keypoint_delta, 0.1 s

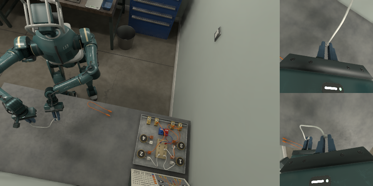R -537 1110 274, 4 99 -16, -96 0 -27, 11. L -434 1229 328, 7 81 -59, -99 0 -13, 11. Base. Camera 2203, 11 91 41, 99 -12 0

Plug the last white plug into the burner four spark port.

R499509505499496486521496487 L509497500515498499494498498 B500500500
